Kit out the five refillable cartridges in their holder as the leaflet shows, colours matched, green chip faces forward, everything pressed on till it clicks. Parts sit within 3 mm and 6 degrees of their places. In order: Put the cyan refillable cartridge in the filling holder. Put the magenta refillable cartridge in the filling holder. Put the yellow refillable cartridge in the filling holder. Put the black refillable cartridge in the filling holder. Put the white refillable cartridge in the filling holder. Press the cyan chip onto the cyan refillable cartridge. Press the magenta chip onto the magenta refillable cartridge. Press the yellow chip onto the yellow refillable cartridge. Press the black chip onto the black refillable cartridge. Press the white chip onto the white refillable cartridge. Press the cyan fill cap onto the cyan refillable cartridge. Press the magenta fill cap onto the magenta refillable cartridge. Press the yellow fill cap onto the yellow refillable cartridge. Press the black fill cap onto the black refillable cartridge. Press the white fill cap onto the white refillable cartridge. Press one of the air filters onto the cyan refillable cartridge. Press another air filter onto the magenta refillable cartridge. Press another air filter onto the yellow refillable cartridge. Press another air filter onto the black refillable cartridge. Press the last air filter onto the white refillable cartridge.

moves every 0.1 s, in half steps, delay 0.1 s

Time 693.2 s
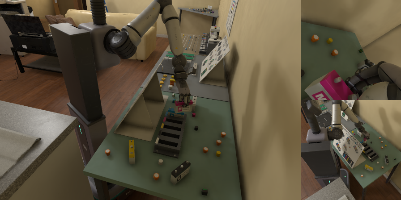C534 R544624431500600500518500402017t513522604i520552605m506551605r492536547e516524499

R458542494500554500500e531546506
R475568496500534500500e545558495
R486580499e547562490
R493564499e537548489
Re519528494
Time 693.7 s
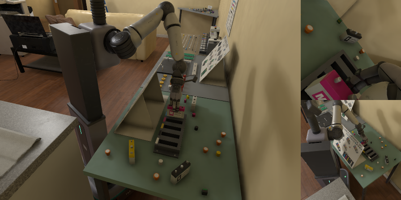C534 R535632430499600500475499403017t513522604i520552605m506551605r492536547e522534501

hold
hold
hold
hold
hold
R498502501499500503500
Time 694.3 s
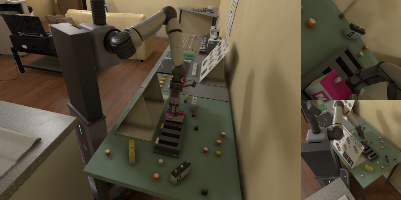C534 R534637430499600500475500403017t513522604i520552605m506551605r492536547e524537501

R500506500500502504500
R500512500m499489495
R500516500
R498520501501500502500
R498522501
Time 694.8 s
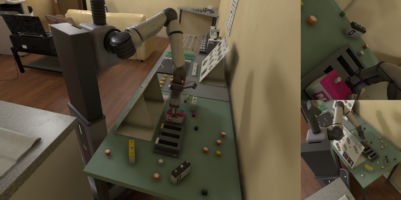C534 R535639430497600500474499403017t513522604i520552605m506551605r492536547e525539500

R498524501
R497524499
R498520501
R498516501
R498510501
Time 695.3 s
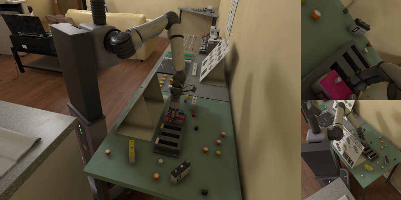C534 R535644430497600500474499403017t513522604i520551605m506551605r492536547e527543500

hold
hold
hold
R498496501t500510498i499496499m499494498
R498494501t499500500i500499500m500499500
R498490501t500499500i500502500m500502500
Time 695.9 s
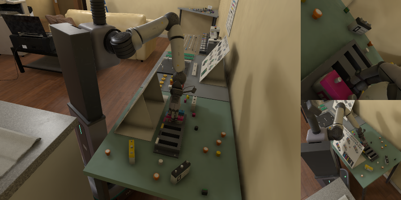C534 R535645430497600500474499403018t513521605i520552605m505551606r492536547e528544499

R498484501t500498500i500503500m500503500
R499464498500498500500t500497500i500504500m500504500
R501446490500492500500t500493499i500508500m500510499r500499502
R509440458500474500500t500493499i500511500m500512499r500499504
R516446422500452500500t500495500m500510500r500498505
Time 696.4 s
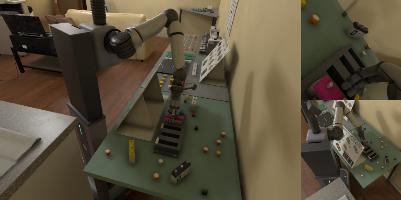C534 R535640429497600500475499403027t513517605i520557605m506557605r492536547e526540500

R521462397500432500500r500499505
R518476385499422498500r500499505
R513488388499416498500e521454328
R505494394499414498500t500501500e507464322
R499496402501414497500e491474327
